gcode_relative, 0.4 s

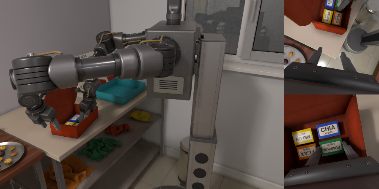R 528 -14 35, 33 -2 -94, -6 -100 0, 68. L 549 250 130, -2 -41 -91, -100 6 -1, 60. Base. Camera -33 982 649, 20 -89 -40, -98 -22 -1

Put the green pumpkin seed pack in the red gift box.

T1 G91 G1 X0.3 Y0.3 Z-5.3 A-0.1 B0.1 C0.0 S83.4
